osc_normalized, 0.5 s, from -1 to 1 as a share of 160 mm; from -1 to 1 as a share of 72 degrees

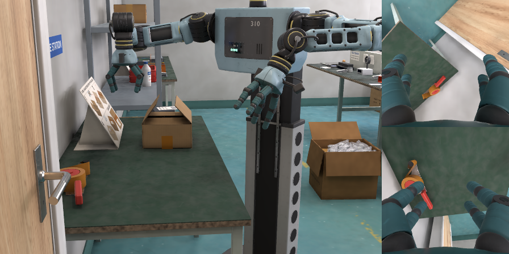R 437 -287 1077, 0 0 -100, -57 82 0, 64, tips 19 -40 131, 19 40 131, -19 40 131, -19 -40 131. L 495 255 1065, 50 -22 -84, 87 13 48, 112, tips 19 66 131, 19 -67 131, -19 -66 131, -19 66 131. Base. Camera 1495 854 1328, -75 -61 -25, -63 78 -1

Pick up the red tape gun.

[0.001, 0.006, 0.001, 0.000, 0.000, 0.000, -0.15, 0.000, 0.000, 0.000, 0.000, 0.000, 0.000, 0.000, 0.000, 0.000, 0.000, 0.000, 0.000, 0.001, 0.006, -0.002, 0.000, 0.000, 0.000, -1.00, 0.000, 0.000, 0.000, 0.000, 0.000, 0.000, 0.000, 0.000, 0.000, 0.000, 0.000, 0.000, 0.341, 0.507, 0.158]
